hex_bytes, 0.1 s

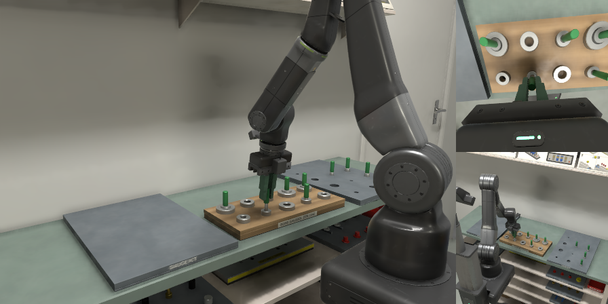R 104 336 941, -8 99 11, 82 0 58, 14. Base. Camera 420, 0 23 97, 100 0 0

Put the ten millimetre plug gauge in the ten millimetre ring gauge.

7FA7F4821800800800FFD800800800
